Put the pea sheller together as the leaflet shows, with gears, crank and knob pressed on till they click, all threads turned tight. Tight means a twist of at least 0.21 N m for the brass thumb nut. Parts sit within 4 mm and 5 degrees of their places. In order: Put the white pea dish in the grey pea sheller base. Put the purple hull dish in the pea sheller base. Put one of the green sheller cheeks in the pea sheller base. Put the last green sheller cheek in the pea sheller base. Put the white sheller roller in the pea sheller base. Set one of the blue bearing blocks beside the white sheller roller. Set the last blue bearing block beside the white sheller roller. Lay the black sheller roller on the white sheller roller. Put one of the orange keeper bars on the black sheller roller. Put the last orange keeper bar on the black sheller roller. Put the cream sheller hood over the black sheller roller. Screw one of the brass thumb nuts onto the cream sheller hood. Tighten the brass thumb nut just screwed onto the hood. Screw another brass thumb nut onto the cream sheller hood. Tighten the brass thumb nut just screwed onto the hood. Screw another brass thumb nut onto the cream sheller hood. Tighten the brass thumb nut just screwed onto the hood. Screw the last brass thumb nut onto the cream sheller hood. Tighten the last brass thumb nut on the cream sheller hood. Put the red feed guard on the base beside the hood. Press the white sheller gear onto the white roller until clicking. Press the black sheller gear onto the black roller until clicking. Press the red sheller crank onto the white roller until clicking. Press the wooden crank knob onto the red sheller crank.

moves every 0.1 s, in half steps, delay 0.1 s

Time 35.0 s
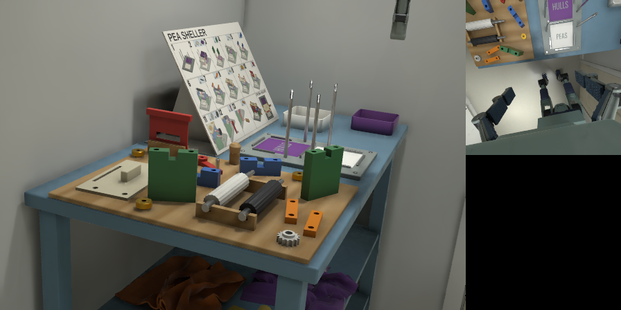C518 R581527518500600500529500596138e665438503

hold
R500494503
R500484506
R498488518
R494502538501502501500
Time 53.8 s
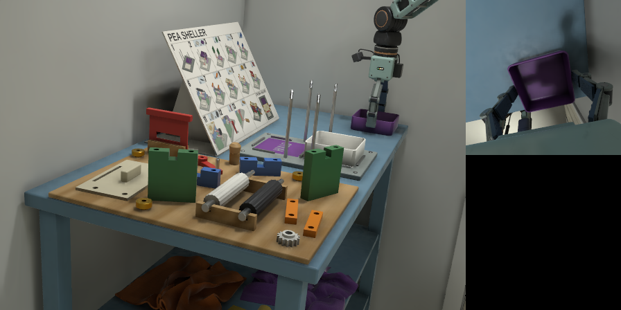C518 R607596636499600500541500591119e645483570

hold
hold
hold
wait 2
R500488500
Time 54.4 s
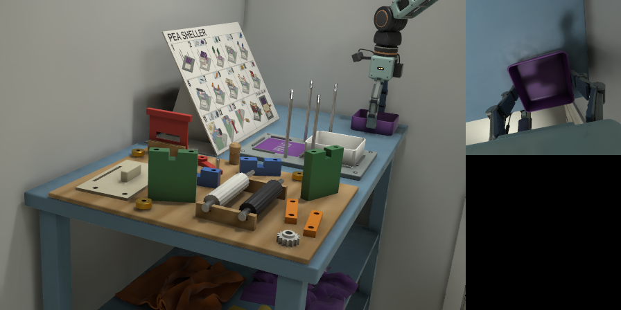C518 R607596636499600500541500591115e645483570

R500470500
R500440500
R499416499
R492400491
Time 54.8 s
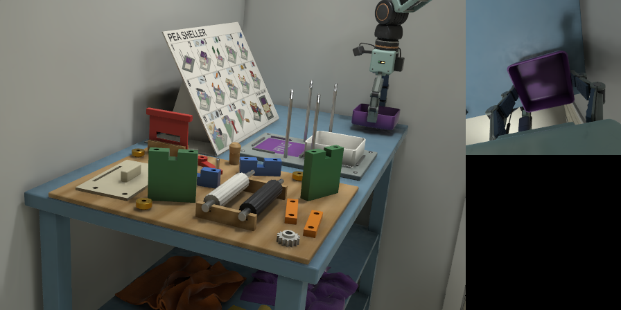C518 R608587636499600501541500591115e647477566

R481398482
R463404468
R450418453
R435438440
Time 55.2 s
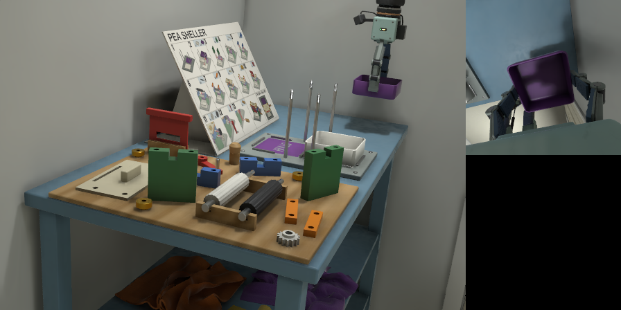C518 R603568632499600501541500591115e647470561

R427456431
R422470428
R421476424499500501500
R422480425
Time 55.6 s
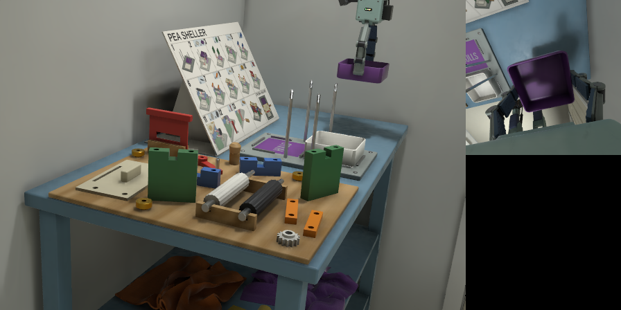C518 R586556615499600501541500591115e640463549

R420478426
R419478425
R420478426
R419478425
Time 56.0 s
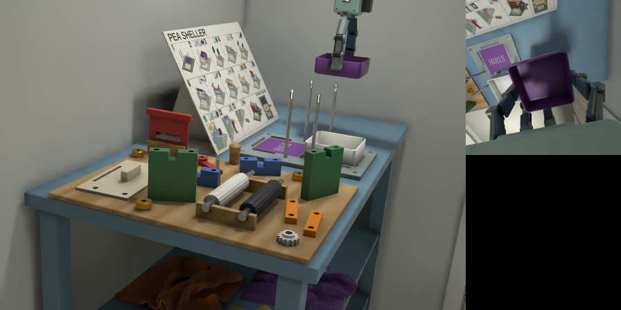C518 R571552601499600500541500591115e635462544

R420480426e468510480
R420480426
R423480427
R425492428499502501500
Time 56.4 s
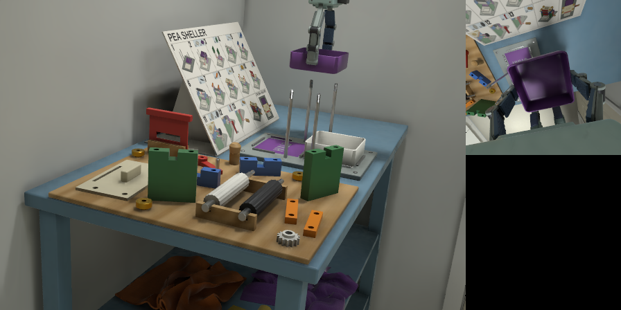C518 R551547582499600500541500591115e625466537

R429510432
R446544449
R462574467
R481596485
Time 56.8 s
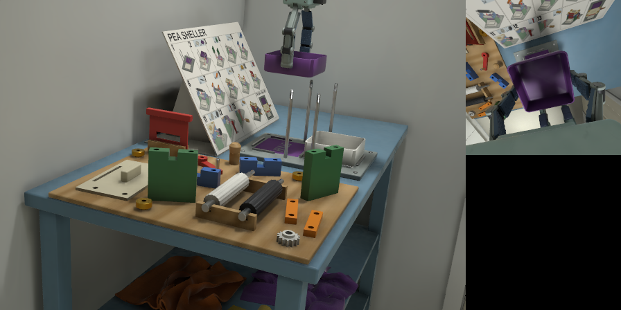C518 R538550570499600500542501591115e618470534

R493608495
R501604501
R501594501
R501578501
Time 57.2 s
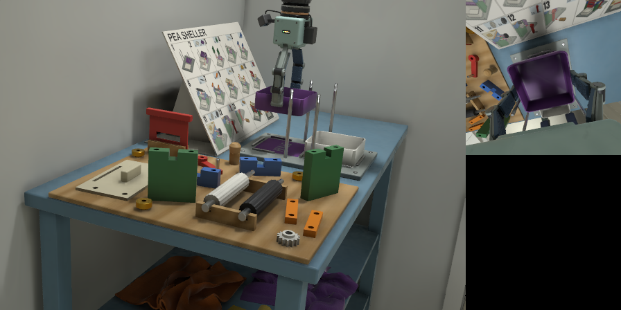C518 R536575568499600499542501591115e613478536

R500558500
R500532500501498501500
R501518499
R500504500500500500500
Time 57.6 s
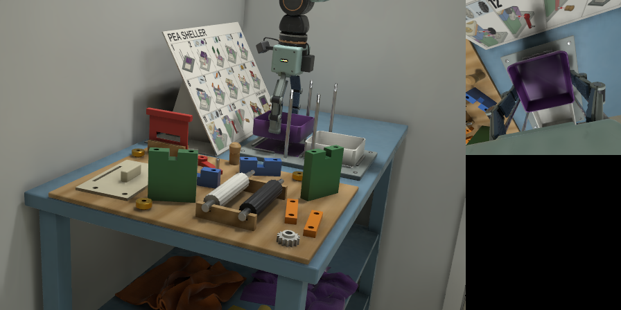C518 R536586568498600500541501591115e611481537

hold
hold
hold
hold
R501502499
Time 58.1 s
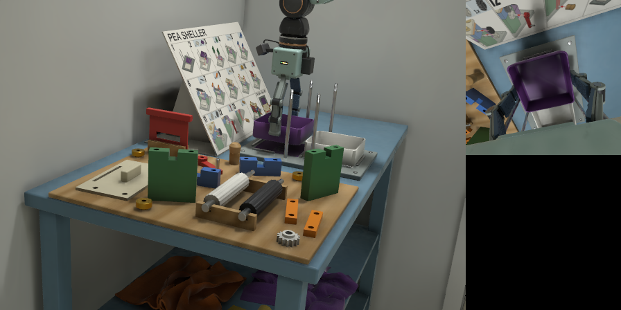C518 R536586568498600500542501591115e611482537

R501506499
R501510499
R500510500
R500510500
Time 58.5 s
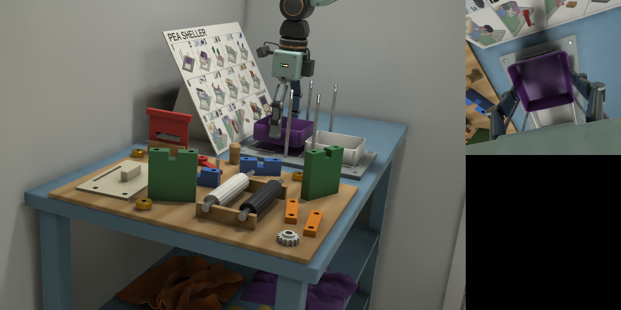C518 R536588568498600499542501591115e611482537

R500510500
R501510501
R500510500
R500510500
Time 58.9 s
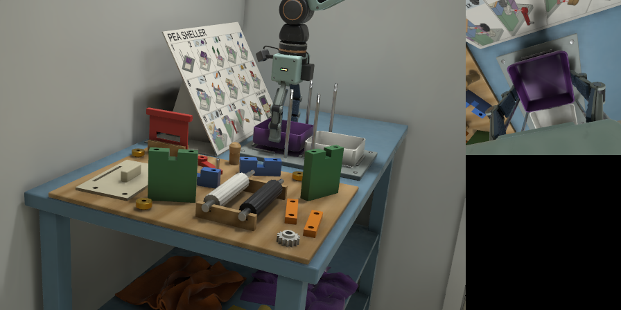C518 R536590568498600499542501591115e610483537

R500508500
R500508500
R500508500
R500508500
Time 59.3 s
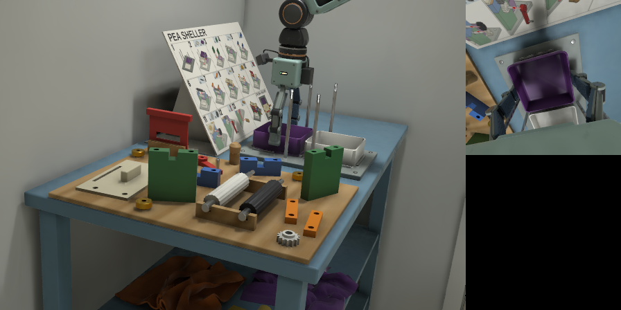C518 R536592568498600499542501591115e610484537

hold
hold
R500502500500500500523
hold
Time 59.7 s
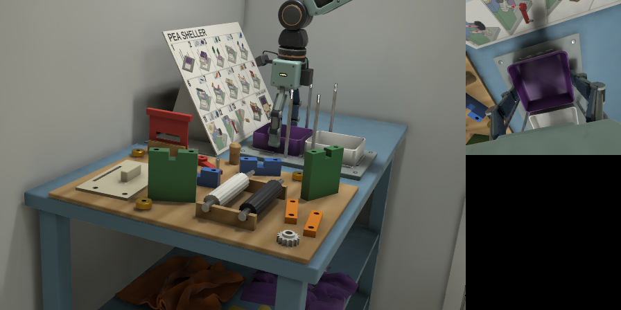C518 R536593568499600500542501591117e609485537

hold
hold
hold
R500490500
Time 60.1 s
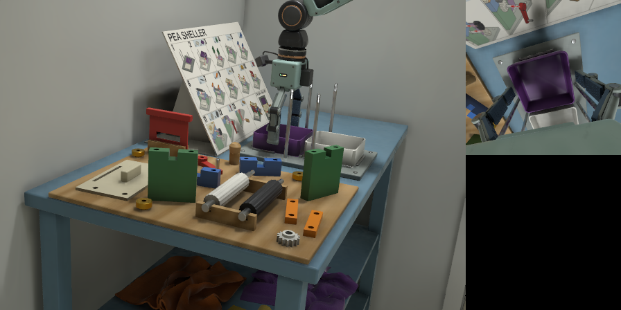C518 R536593568499600500542501591138e609485537

R500476500
R500450500
R500426500
R500408500
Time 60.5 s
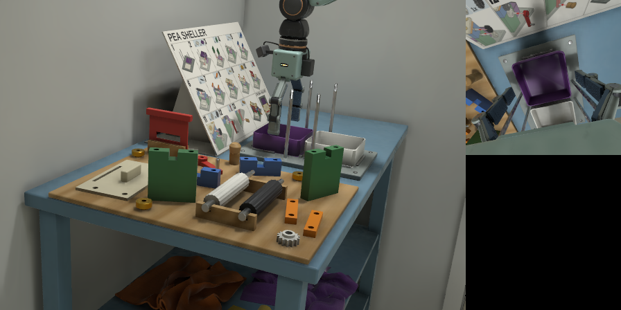C518 R536583568498600500542501591138e612480536

R500396500500500500500
R500392494500498500500
R502398485500494500460
R505416461499484499460
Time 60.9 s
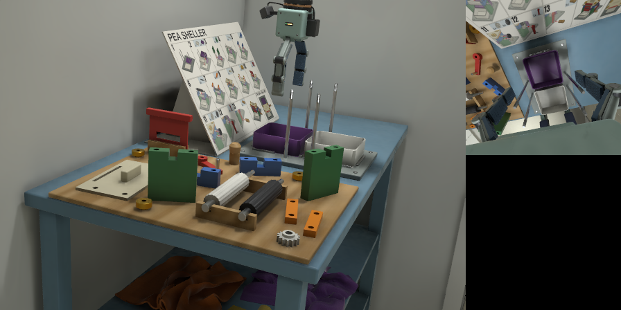C518 R536563567498600500540501591138e615473534

R508436437499474499460
R512466414501464499460
R515490400501458499460
R516502392499454499460
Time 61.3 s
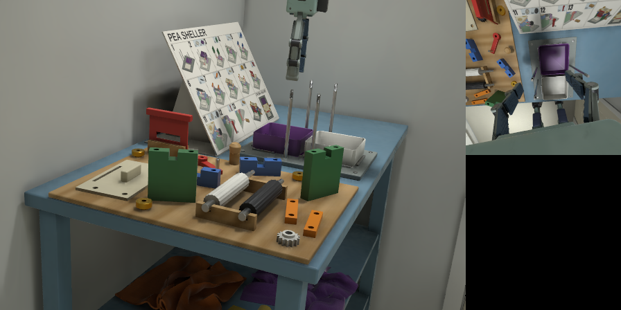C518 R539551552498600500519500598096e621464527

R516504392499452499460
R517504393499454499466
R517504390499454499500e518478475
R514504390500454500500e514484477
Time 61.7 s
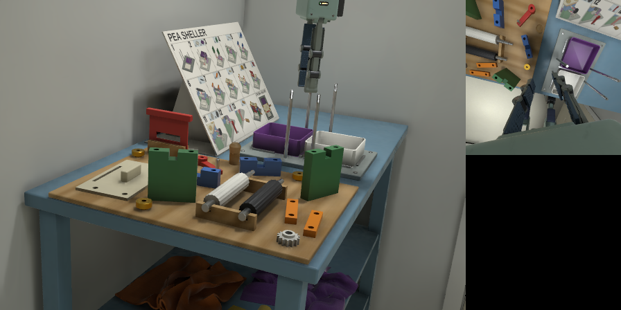C518 R543552528499600500484500599040e626457519

R514504396500456500500
R516506395499456499500
R517512399499456499500
R511530417499464499500
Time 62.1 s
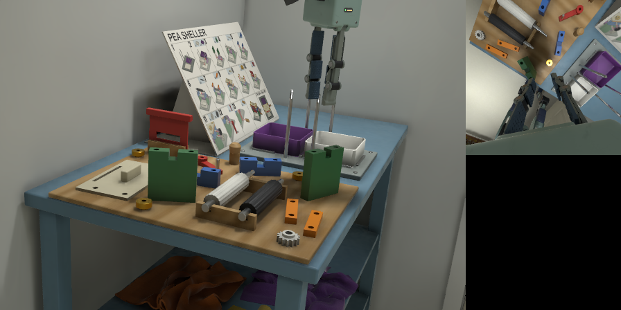C518 R546553505499600500451500587041e628454514

R507548445500476500500
R505556466499486499500
R504550486499494499500
R500536497
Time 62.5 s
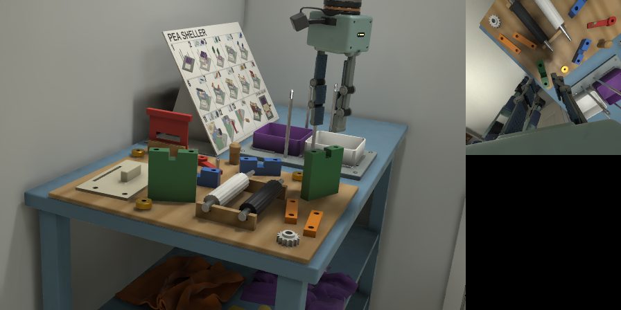C518 R548564494500600500437500578041e624456510

R500518500
R500506500
hold
hold
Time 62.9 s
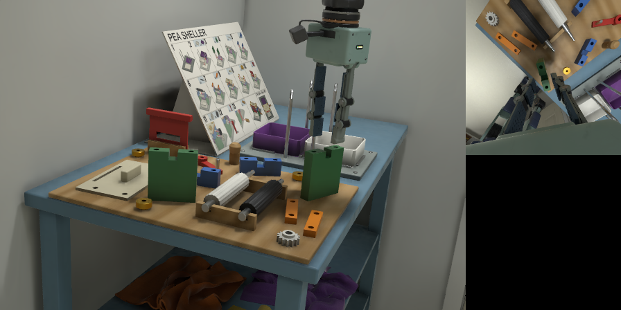C518 R548567493500600500437500578041e623457511

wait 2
R501508501
R500518503
R500530503
R500536500
